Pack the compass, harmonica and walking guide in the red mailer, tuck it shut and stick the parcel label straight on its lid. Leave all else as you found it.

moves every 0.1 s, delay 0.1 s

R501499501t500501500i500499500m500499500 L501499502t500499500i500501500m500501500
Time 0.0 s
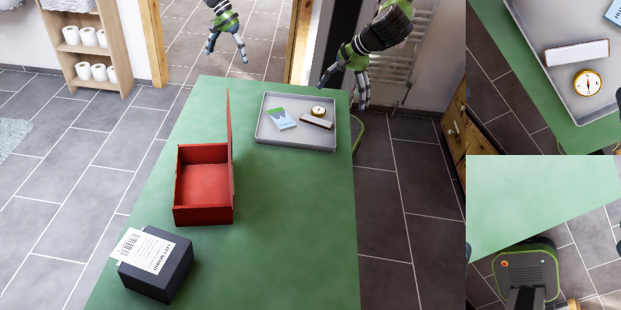C545 R495658538499600493415503553126t500425646i512574647m488574647e535598619 L579652467491599491430501571126t500575645i512426647m488426647e632583538

R503492499497498501500t500509500i500491500m500491500 L499503506498495500500t500491500i500509500m500509500
R506481496493495503500t500512500i500488500m500488500 L495508514494486501500t500488500i500512500m500512500
R510464491487490507500t500511499i500489499m500489499 L491514523490477502500t500489500i500511500m500511500
R513449487482485510500t500510499i500490499m500490499 L489517529487471503500t500489500i500511500m500511500
R516438484478482511500t500511500i500489500m500489500 L488518532485468504500t500489500i500511500m500511500
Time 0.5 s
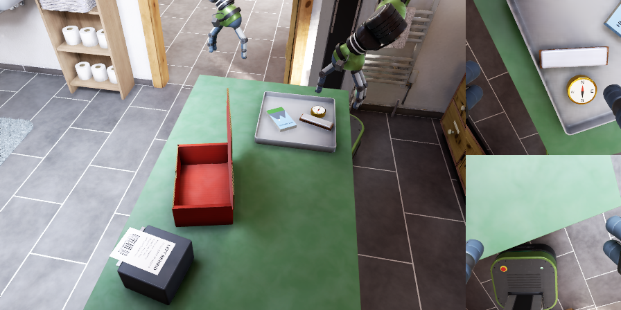C545 R496652536496599484412504547105t500438646i512560647m488560647e536600621 L577655471493598483420504560106t500562646i512439647m488439647e634590545

R518433483477481512500t500512500i500488500m500488500 L487519532485466504500t500489500i500511500m500511500
R518432482476481512500t500512500i500488500m500488500 L486520531485466504500t500489500i500511500m500511500
R517433481476480512500t500512500i500488500m500488500 L486520531485466504500t500489500i500511500m500511500
R515441483478482511500t500512500i500488500m500488500 L487519529485468504500t500489500i500511500m500511500
R513451486482485509500t500512500i500488500m500488500 L488517527486471503500t500498500i500502500m500502500
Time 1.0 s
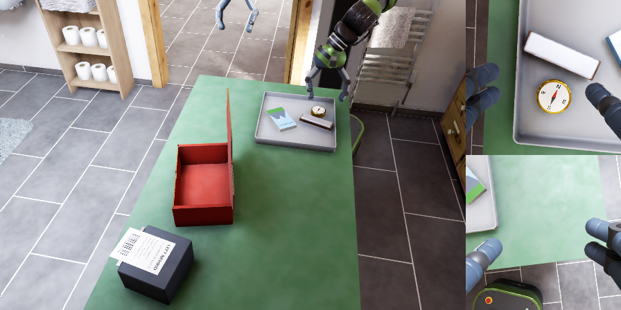C545 R502625528488587452402499522069t500456645i512543647m488543647e541603625 L572663482502593462402508516072t500545646i512456647m488456647e639605569

R509466491488490506500t500512500i500488500m500488500 L490512521489478503500t500493499i500506499m500506499
Rt500512500i500488500m500488500 L494507513493487502500t500499500i500501500m500501500
R502491498497498501500t500504500i500497500m500497500 Lt500493499i500505499m500505499
Rt500503500i500497500m500497500 L500501502t500499500i500501500m500501500
R501499500t500504499i500497499m500497499
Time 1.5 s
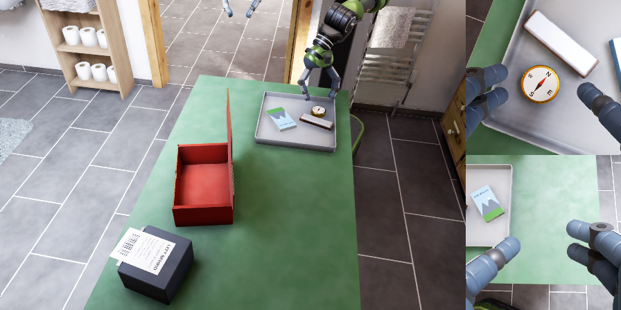C545 R505614525489579439401495511041t500471646i512529647m488529647e541603625 L569667488509588453401506491058t500538645i512462646m488462646e640608579

Rt500509498i500493499m500493499
Rt500502500i500498500m500498500 Lt500501500
Rt500506499i500495499m500495499
R501499502t500497501i500501501m500501501 L501498501
R502499502 L501498502
hold
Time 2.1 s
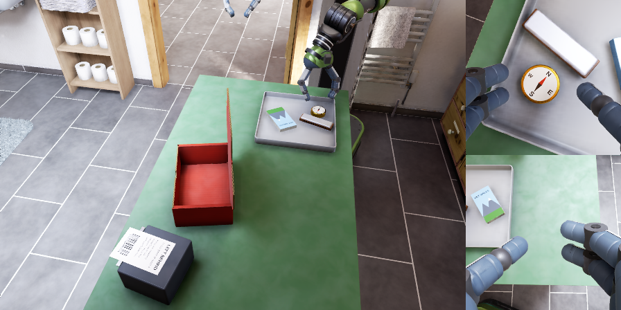C545 R505614525489579439401495511029t500477645i512523646m488523646e541603625 L569667488509588453401506491060t500539645i512462646m488462646e640608579

Ri500501500m500501500
L501499501
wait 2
L501510499501500501500
L501520497
L501529496502500501500
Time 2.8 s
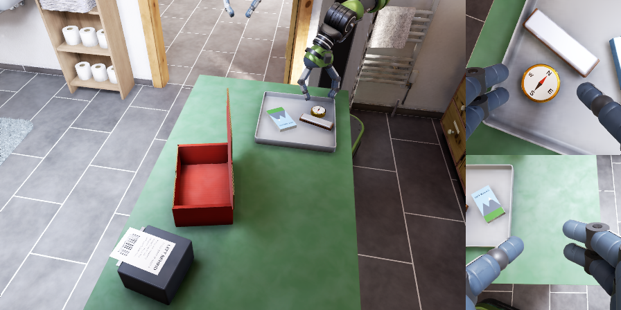C545 R505614525489579439401495511034t500474645i512525647m488525647e541603625 L569667489509588453401506491060t500539645i512462646m488462646e641608580

L501531496
L502527496502500500500
L501521497
L501513499
hold
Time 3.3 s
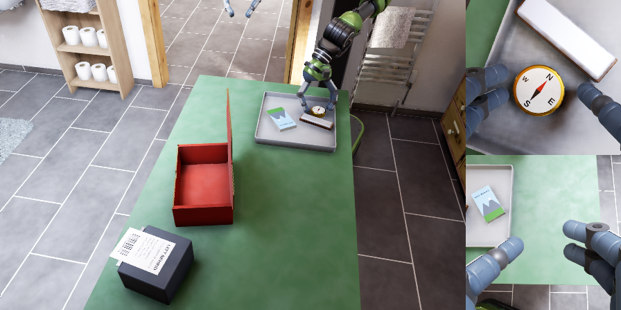C545 R505614525489579439401495511034t500474645i512525647m488525647e541603625 L570678487509589456401506491060t500539645i512462646m488462646e638607576

hold
L501500501
hold
R500499501
Lt500492500i500508500m500508500
Lt500488500i500512500m500512500
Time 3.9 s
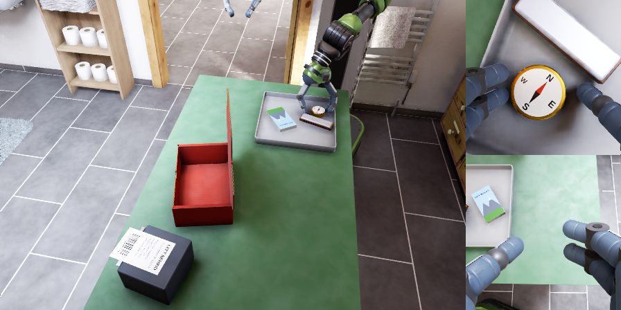C545 R505614525489579439401495511034t500474645i512525647m488525647e541603625 L570680487509589456401506491059t500539645i512462646m488462646e638607576

Li500511500
Lt500496499i500503500m500504500
Lt500491497i500506498m500509498
Lt500484495i500511497m500514497
L500494502t500484495i500512497m500515497
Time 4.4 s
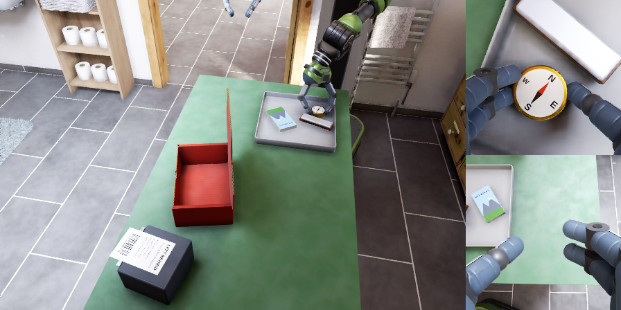C545 R505614525489579439401495511034t500474645i512525647m488525647e541603625 L570680487509589456401506491040t500528645i512473646m488468646e638607576

L500483503499500501500t500485496m500516497
L502467506498499501500t500485496m500517497
L506452510m500518496
L513441514498498500500
L520435517498496499500
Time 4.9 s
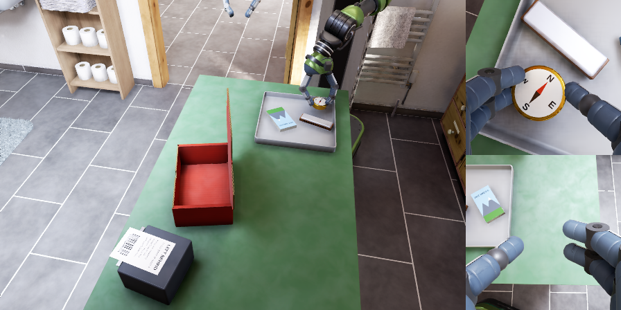C545 R505614525489579439401495511034t500474645i512525647m488525647e541603625 L570670488509589455401505491036t500526644i512476645m488468647e640608579

L530436520499494499500
L540441523499493499500
L549447525500492500500
L555452526500491500500
L558456526500490499500
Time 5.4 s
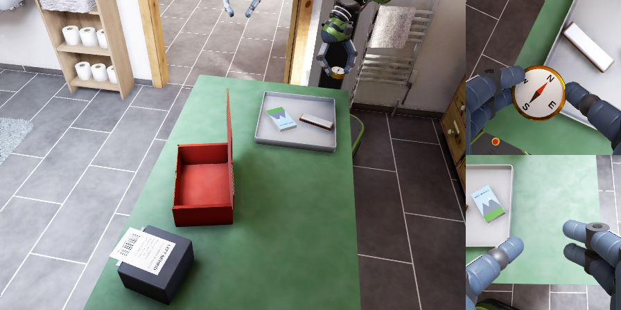C545 R505614525489579439401495511034t500474645i512525647m488525647e541603625 L584646497512588454402505483036t500526644i512476645m488468647e649612588

L559458526500490499500
L553462524500491499500
L544469520500492499500
L531478514
L518488508
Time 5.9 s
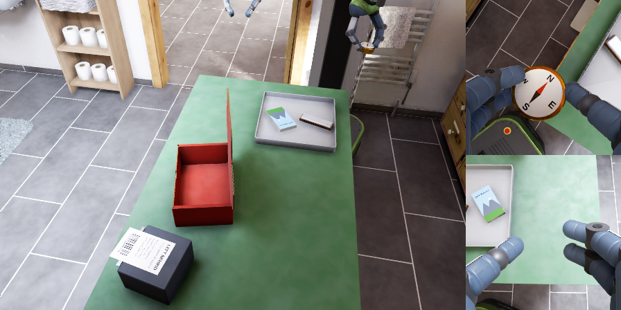C545 R505614525489579439401495511034t500474645i512525647m488525647e541603625 L605630506518588456404505471036t500526644i512476645m488468647e660613600

L508495503500498500500
hold
hold
R501499501 L501499501
hold
B500498501
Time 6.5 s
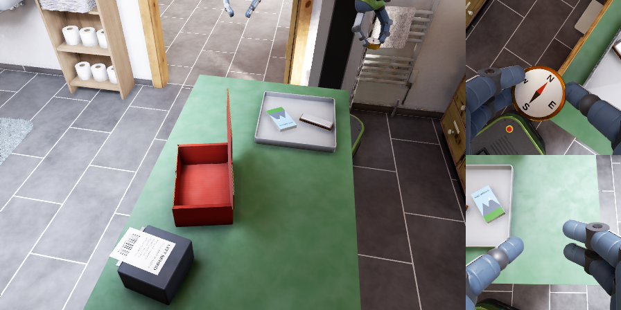C545 R505614525489579439401495511034t500474645i512525647m488525647e541603625 L607629507519588456405505469036t500526644i512476645m488468647e660613601

B501495503
B502490505
B503486507
B504482509
Li500508499m500519495 B505478511
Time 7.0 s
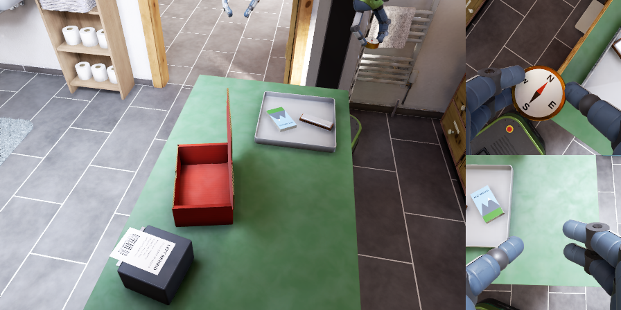C545 R503614524490579439401495509034t500474645i512525647m488525647e536603625 L605629508520588457406505467036t500526644i512476645m488468647e656613604

L499499502 B505474512
B506470514
B507467517
B508463519
B509460520
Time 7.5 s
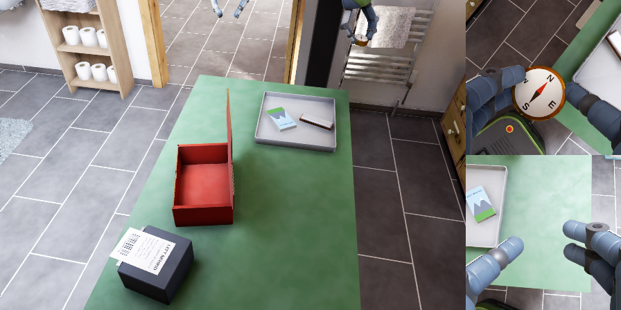C545 R496614523493579439400495504034t500474645i512525647m488525647e526603626 L598629513522588458407505463036t500526644i512476646m488468647e646613609

B510456522
B510453524
Lt500487497i500507498 B511450525
B512447526
B513444528
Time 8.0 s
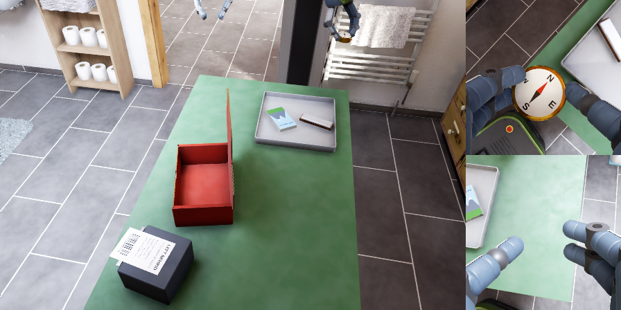C545 R483614520498579438400495496034t500474645i512525647m488525647e505603625 L586629518526588460411505455036t500526644i512476646m488468647e627613618

B513441529
B513439530
Lt500487497i500505498m500517495 B514437532
Lt500488497 B515435533
Li500505499 B516433534
